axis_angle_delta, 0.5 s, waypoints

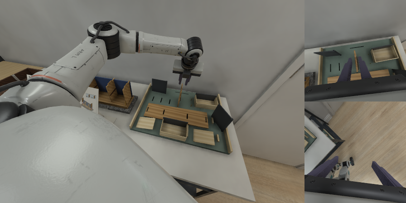R 330 -380 1121, 0 0 -100, -42 -91 0, 128. L 647 290 986, 41 21 -88, 46 -89 0, 24. Base. Head 43 45. Camera 129 56 1363, 52 48 -71, 68 -73 0

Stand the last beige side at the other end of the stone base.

right position: 0.0 0.0 0.0
left position: 0.0 0.1 -7.9; rotation: 0.70 -0.71 0.01 0.5
base: 0.0 0.0 0.0
head: -0.1 0.0
